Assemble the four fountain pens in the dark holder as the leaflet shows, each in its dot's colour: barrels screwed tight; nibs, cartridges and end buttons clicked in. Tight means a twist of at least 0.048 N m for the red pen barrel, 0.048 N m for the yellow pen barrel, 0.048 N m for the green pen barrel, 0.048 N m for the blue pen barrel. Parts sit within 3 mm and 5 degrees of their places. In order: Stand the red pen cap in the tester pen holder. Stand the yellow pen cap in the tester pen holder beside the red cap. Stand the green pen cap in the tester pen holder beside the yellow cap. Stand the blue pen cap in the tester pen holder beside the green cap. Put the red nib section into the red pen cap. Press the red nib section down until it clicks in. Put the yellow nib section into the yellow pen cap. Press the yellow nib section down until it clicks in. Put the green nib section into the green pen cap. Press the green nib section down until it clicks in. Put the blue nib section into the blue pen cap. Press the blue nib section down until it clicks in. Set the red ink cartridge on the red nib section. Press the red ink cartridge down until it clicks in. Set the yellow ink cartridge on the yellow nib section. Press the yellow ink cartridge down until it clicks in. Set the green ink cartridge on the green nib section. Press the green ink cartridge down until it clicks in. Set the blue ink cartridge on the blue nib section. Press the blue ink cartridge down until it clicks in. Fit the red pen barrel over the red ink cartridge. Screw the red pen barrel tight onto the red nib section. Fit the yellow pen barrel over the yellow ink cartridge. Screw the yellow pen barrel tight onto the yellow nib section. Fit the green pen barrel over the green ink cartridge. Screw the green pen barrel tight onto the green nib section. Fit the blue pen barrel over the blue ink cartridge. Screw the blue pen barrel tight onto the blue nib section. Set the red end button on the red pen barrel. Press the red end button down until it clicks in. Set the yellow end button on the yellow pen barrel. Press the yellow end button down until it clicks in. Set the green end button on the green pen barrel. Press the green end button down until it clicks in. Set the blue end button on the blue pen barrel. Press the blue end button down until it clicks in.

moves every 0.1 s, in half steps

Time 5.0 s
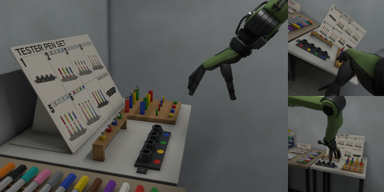C518 R555555434500600500406500533096t515488623i521606624m504606625r487607622e630457440

hold
Rm500498500
Ri498500500m500481499r500489501
Ri496500500m500456485r500458494
Ri495500500m502445462r502437467
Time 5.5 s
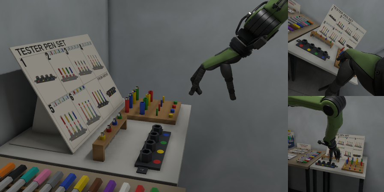C518 R555555434500600500406500533085t515488623i518605624m504572617r487576620e630457440

Rm502460457r503450448
Ri498500500m502483469r502479458
Rr501496480
Rm500499494r500499493
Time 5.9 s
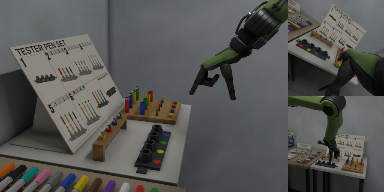C518 R555555434500600500406500533072t515488623i515605624m506544578r490540571e630457440

Rt500501500i500499500m500500496r500500495
R494498514504502502500t500509501i500491501r500501496
R486494535511504503500t500514501i500488501
R477488560520506506500t500515501i500485501
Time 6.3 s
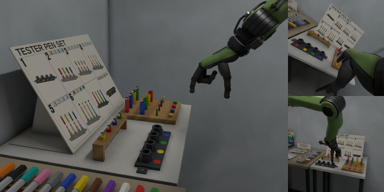C518 R553554438498600505406497535055t515499624i516594625m506544575r490540566e631457439

R472484581525510507500t500513500i500486500
R470480594528514507500t500513500i500487500
R470476599529516508500t500513500i500488500
R473474600530516505500t500512500i500488500
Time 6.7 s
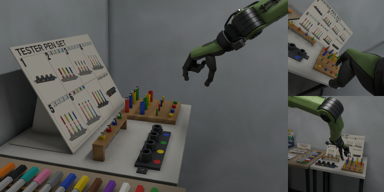C518 R547550458495597524410485542031t515515624i516578625m506544575r490540566e632463437

R474472601530518505500t500510500i500490500
R477472601528520504500t500508500i500495500
R480474601527524502500t500502500i500497500
R480474601524528499500t500499500i499500500
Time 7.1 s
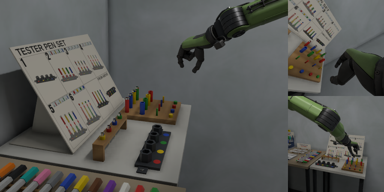C518 R544544480499590543418475551019t515523624i516570625m506544575r490540566e631474434

R477476601523530498500t501510498i501488498m500500498r500500499
R468480595516534493500t500501500i500499500m500500499r500500499
R459486588507536490500t501512497i501489497m500500499r500500499
R436492563496532487500t499497501i499505501m500500501r500500501
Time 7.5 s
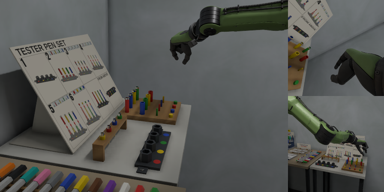C518 R538541498515586549431474567008t516530623i516562624m506544573r490540565e618493428

R412496535485524484500r500500501
R401494505478512485500
R404490485478504488500
R423488476482498492500
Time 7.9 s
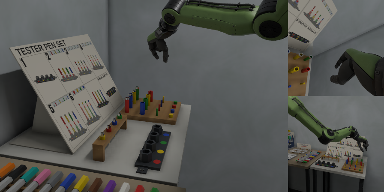C518 R519541498527590534435491575016t515525625i515569626m506544574r490540566e587501424

R444488478486496494500
R467492485
R485496492497498500500
hold
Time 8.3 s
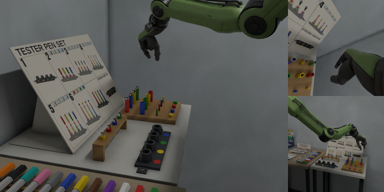C518 R513540496528591530433496574016t515525625i515569626m506544574r490540566e577500423

hold
hold
R500506500
R500518500e500518500
R500536500e500536500
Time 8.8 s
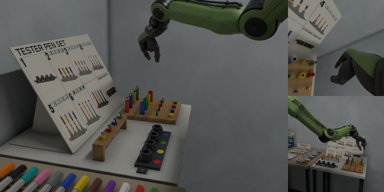C518 R513542496527591530433495574016t515525625i515569626m506544574r490540566e577501422

R500550500e500548500
R500556500e499548499
R499554499e499548499
R499548499e499546499
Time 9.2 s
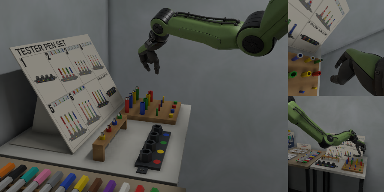C518 R513553496527591530433496574016t515525625i515569626m506544574r490540566e577511422

R499544499e500546500
R500536500e501544501
R500522500e500532503
hold
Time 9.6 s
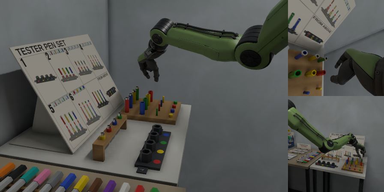C518 R513560496528591530433496574016t515525625i515569626m506544574r490540566e577520422

hold
hold
hold
hold
